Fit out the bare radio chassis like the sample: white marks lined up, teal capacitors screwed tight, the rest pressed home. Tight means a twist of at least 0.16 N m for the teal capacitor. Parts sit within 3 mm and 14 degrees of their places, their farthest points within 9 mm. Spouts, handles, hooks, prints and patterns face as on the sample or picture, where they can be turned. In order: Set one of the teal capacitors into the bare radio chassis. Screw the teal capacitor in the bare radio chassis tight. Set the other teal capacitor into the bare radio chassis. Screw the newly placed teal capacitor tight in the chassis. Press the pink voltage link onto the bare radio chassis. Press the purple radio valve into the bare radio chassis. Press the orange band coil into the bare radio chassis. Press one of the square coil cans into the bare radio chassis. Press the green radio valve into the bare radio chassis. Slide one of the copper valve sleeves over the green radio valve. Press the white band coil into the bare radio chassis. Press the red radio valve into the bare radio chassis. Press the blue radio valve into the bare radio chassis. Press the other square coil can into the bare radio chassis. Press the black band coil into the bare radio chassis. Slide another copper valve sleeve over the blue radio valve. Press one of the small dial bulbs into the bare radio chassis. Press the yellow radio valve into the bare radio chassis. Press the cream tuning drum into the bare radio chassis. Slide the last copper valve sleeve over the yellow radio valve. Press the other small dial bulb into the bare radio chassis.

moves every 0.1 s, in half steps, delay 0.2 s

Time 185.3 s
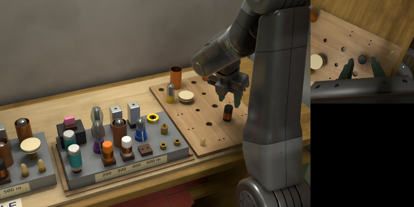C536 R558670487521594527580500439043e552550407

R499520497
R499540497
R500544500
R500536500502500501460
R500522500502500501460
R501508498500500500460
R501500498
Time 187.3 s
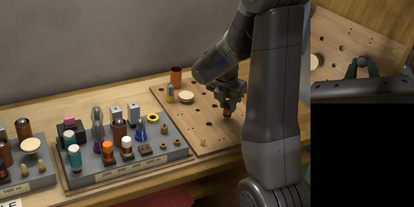C536 R556673486521594527579500439025e551550409

R416466439
R413476436
R411484435
R411486435
R411488435
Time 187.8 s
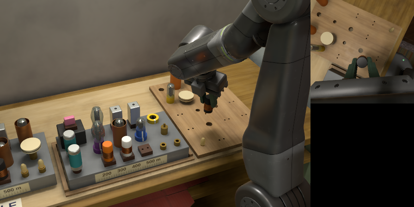C536 R540661474521594528579500439025e552547392

R411488435
R412490433
R411494435
R411502435
R414512438
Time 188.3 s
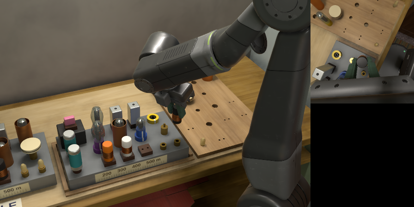C536 R513657455521594528580500439025e551546386

R436530455
R462544474
R485536489
R497520497
hold
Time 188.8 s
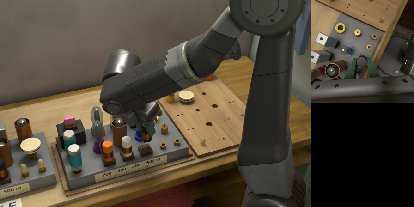C536 R495662441521594527579500439025e541548387

hold
hold
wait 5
R501502503
R501504503
R502508501
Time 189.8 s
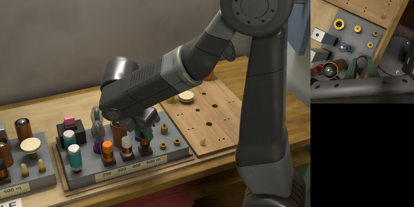C536 R494665441521594527580500439025e539548387

R501510498
R500512500
R500512500
R502510501
R503510499
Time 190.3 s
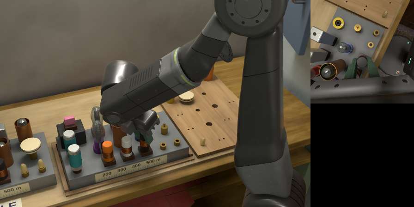C536 R494668441521594527580500439025e537549388

R502510501499502502500
R502514501
R502518501
R500522500
R500526500
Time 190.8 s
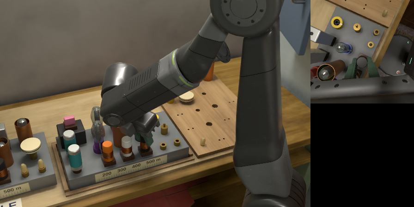C536 R494669441521594527579500439025e535549389

R500532500
R497500501500500500500
R500500500
hold
hold
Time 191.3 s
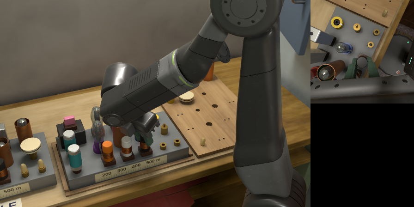C536 R494669441522594527579499439025e535549389

hold
hold
R500502500499500502511
hold
hold
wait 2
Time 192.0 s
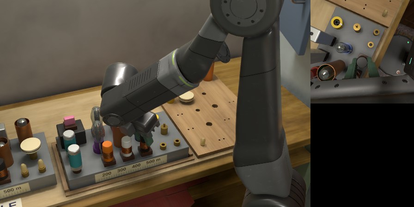C536 R494669441521594527579499439025e535549389

hold
R503498499
R502484501
R503460503
R508440521
R513428546497500503500
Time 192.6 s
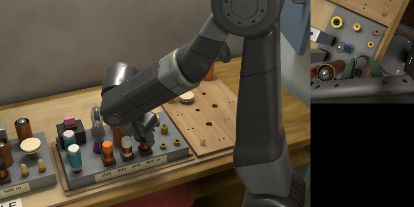C536 R494668441521594527579500439036e536549388

R519440573494500505500
R526462592494500506520
R529486603492500506500
R528500605492500506500
R528510605492500506500
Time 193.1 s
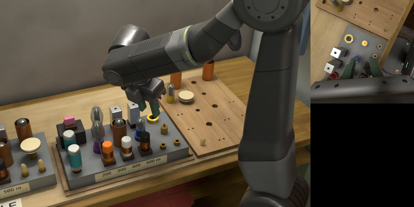C536 R497654453518595524579500439036e544547389

R528512605491500508500
R528514605491500508500
R529514603491500508500
R529512603491500508500
R529512603491500508500
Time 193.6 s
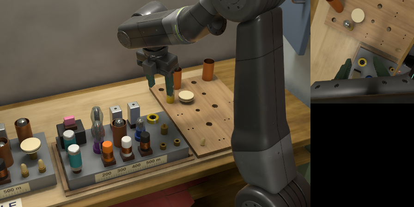C536 R505655484511598514579500439056e538552406

R529512603491500508500
R529512603492498506500
R528514601492498506500
R526514600494500506500
R524516585496502505500
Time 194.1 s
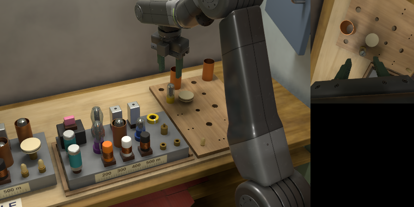C536 R513659513504600505579500439056e535562429

R518522562497500503500
R510518535
R503508511
R500498500
hold
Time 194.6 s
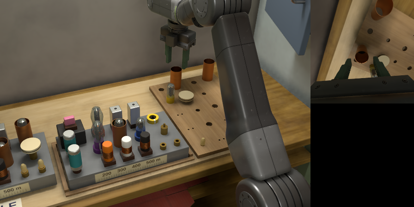C536 R518664533500600500580500439056e535574447

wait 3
R499498496
hold
hold
R499502497
R501518498
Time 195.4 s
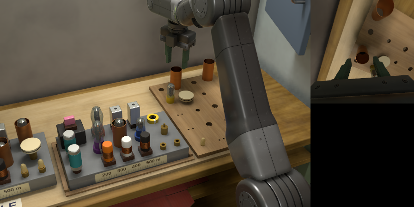C536 R518664533500600500580500439056e535574447

R501536498
R501542498
R501536498500500500460
R501520498500500500460
R501508498500500500460
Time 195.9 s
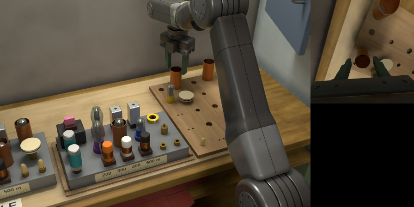C536 R518671533500600500580500439056e534576448

R501500498500500500460
R501500498500500500490
R501500498500500500490
R501500498500500500490
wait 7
R501480498
R499456496
R496428486
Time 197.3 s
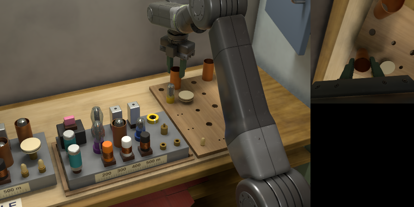C536 R518673533500600500580500439039e534577449

R492412472
R483410453
R478420437
R474434423
R470444413
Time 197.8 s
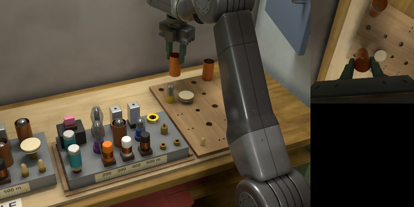C536 R516656527500600500580500439039e535569440

R468454406
R467462404
R467466404
R467466404
R467466404
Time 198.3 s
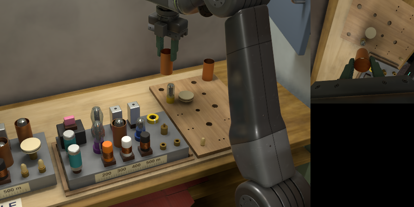C536 R508642504500600501580500439039e538557420

R467468404
R467470404
R467474404
R466488401
R466508406
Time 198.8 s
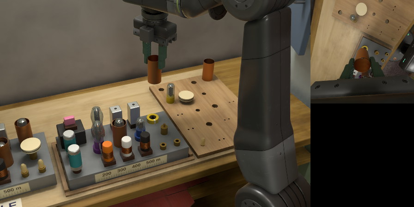C536 R499633478500600501580500439039e543549401

R474542423
R481572446
R490592472
R497598491
R503586499
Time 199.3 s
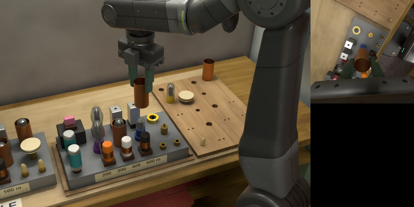C536 R491640457500600500580500439039e546547391

R502566501
R502538501
R503516499
R503504499
hold
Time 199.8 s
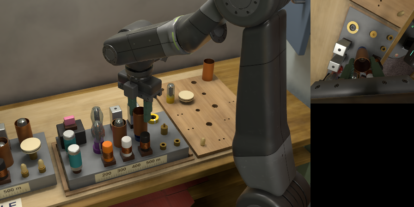C536 R490661456500600500580500439039e539549397

hold
hold
hold
hold
R502498501
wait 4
R501502498
R501506498500506500500
R502510501500516500500
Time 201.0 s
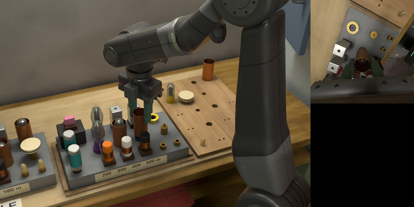C536 R491661456500600500580500439039e539550397

R502510501500522500500
R503510499500526500500
R501510498500530500500
R501512498500528500500
R503512499500516500500
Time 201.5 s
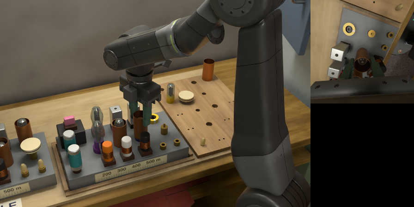C536 R491664456500600500570500428039e537550398

R503514499
R500516500
R500518500
R501518498
R501522498
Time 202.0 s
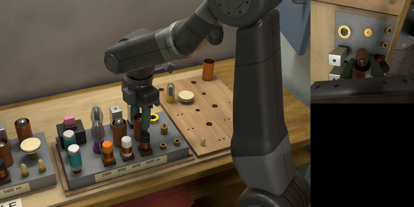C536 R491666456500600500560500420039e536550399

R500528500
R500500500500500500500
hold
hold
hold
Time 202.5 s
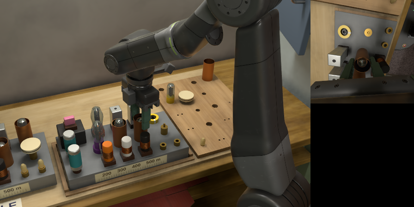C536 R491666456500600500559500420039e536550399

hold
hold
R502500501500500500511
hold
hold
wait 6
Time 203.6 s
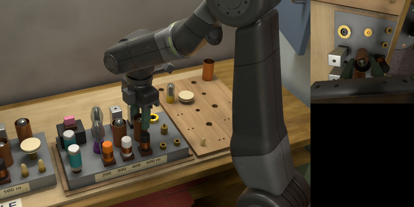C536 R491666456500600500559500420040e536550399

R501500498
R501496498
R503478499
R509456499
R535446500
R565450501
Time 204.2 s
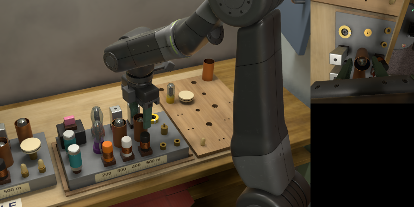C536 R491663456500600500559500420050e537550398

R587484502499498502500
R597522503500498500480
R599546503
R596552502
R593554504500498500500
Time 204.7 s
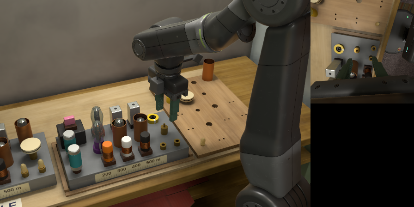C536 R511660456500600500560500420050e549547392

R589552502
R573544502
R554532502
R529518501
hold
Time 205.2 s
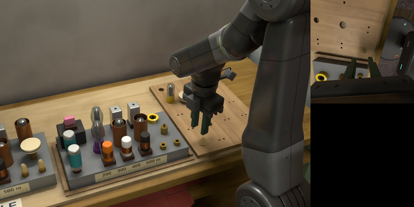C536 R533673457499600500561500421030e551547395

hold
hold
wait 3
R497500501
hold
hold
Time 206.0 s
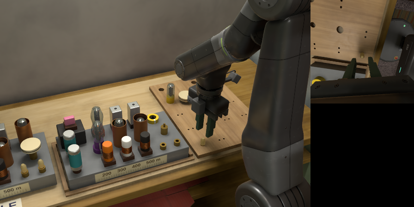C536 R535674457500600500561500421030e551547397

hold
R501520498
R501542498
R501548498
R501540498500500500470
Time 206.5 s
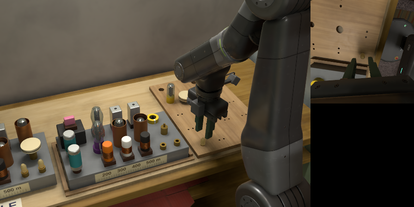C536 R535677457500600500561500421030e550548398

R501526498
hold
hold
hold
R500500500
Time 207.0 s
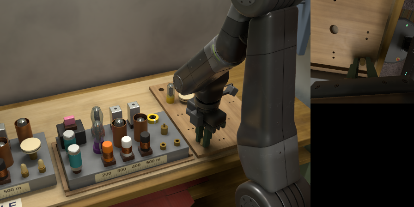C536 R535685457500600500561500421013e546550406

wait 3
R500486500
R500472500
R497452497
R489438495
R471430487
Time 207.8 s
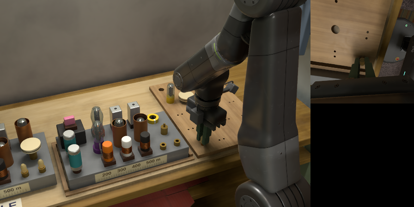C536 R535682457500600500561500421012e548549403

R450434478
R430452470
R419472465
R413488463
R416502466
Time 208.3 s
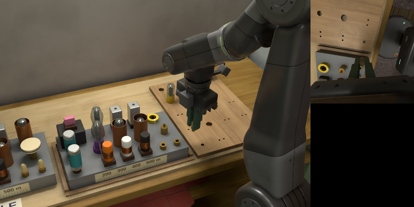C536 R525666453500600501561500421012e553546389

R439520475
R463534484
R483530493
R496516499
hold
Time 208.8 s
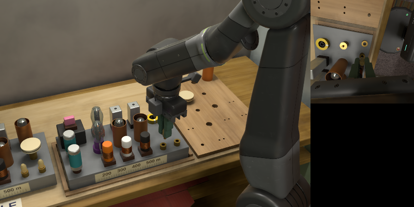C536 R507668445500600500561500421012e547547390

hold
R501500498
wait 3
R502502501
R502504501
R502506501
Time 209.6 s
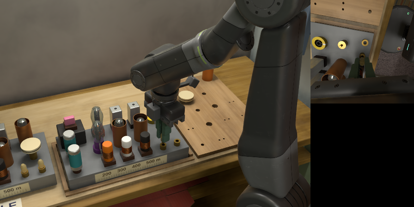C536 R506670445500600500561500421012e546547392

R501508498
R501510498
R501512498
R502512501
R502512501
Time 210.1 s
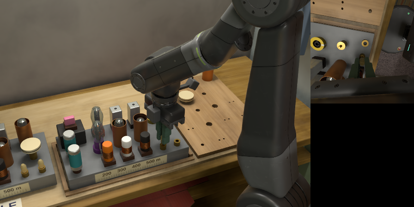C536 R506672445500600500561500421012e545548393

R500510500
R501512498
R500514500
R500520500
R500524500
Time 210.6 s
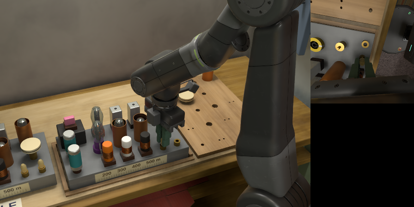C536 R506674445500600500561501421012e543548394

R500530500
R500534500
R499502502
hold
hold
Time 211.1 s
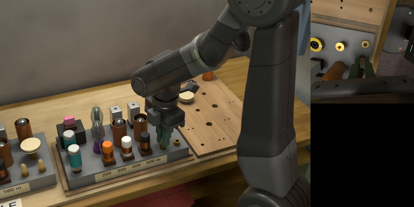C536 R506674445499600501561501421012e543548394

hold
hold
hold
R500500500
hold
hold
hold
R500500500500500500511
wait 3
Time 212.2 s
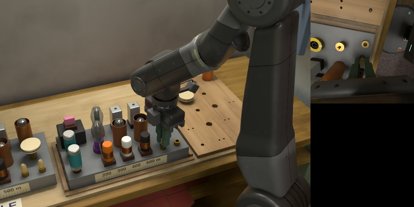C536 R506674445500600500561501421012e543548394

hold
hold
R502496501
R503480499
R502460501500502500500
